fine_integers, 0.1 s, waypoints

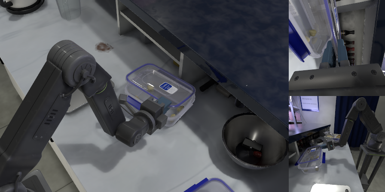R 511 68 133, 92 31 -22, 22 5 97, 8. Camera 78 -439 936, 38 54 -75, 81 -58 -1
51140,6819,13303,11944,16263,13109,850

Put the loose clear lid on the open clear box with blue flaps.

51113,6822,13326,11958,16219,13125,642
